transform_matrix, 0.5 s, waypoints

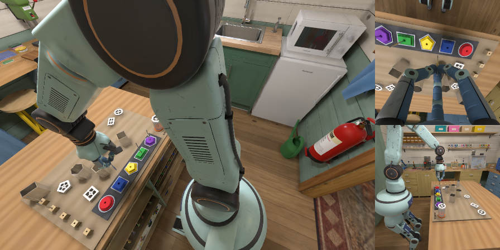R 361 50 173, 1 2 -100, 35 94 2, 0, tips 0 -9 147, 7 4 147, -7 4 146. Base. Camera 1 141 669, 24 -57 -78, -92 -39 0
matrix: -0.936 0.352 0.008 0.361 0.352 0.936 0.015 0.050 -0.002 0.017 -1.000 0.173; gripper: 0.000; thumb: 0.000 -0.009 0.147; index: 0.007 0.004 0.147; middle: -0.007 0.004 0.146
base: 0.000 0.000 0.000

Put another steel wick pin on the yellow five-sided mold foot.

matrix: -0.936 0.351 0.010 0.342 0.351 0.936 0.003 0.007 -0.009 0.007 -1.000 0.138; thumb: 0.000 -0.006 0.145; index: 0.003 0.001 0.144; middle: -0.002 0.002 0.144
